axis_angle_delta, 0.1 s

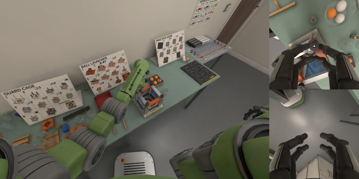R 232 -617 307, 0 0 -100, 93 -37 0, 32, tips 18 -24 146, 18 24 147, -18 24 147, -18 -24 147. L 576 -76 170, 0 0 -100, 100 -6 0, 21, tips 18 18 146, 18 -18 146, -18 -6 142, -18 6 143. Base. Camera 106 -8 843, 58 -4 -81, -6 -100 0

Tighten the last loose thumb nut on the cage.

right position: 0.0 0.0 0.0; gripper: 3.3; thumb: 0.0 0.0 0.0; index: 0.0 0.0 0.0; middle: 0.0 0.0 0.0; ring: 0.0 0.0 0.0
left position: -0.9 0.3 -0.1; rotation: 0.00 0.00 -1.00 27.0; gripper: 0.5; thumb: 0.0 -1.3 -0.5; index: 0.0 2.0 -0.8; middle: 0.0 0.6 -0.3; ring: 0.0 -0.6 -0.3
base: 0.0 0.0 0.0
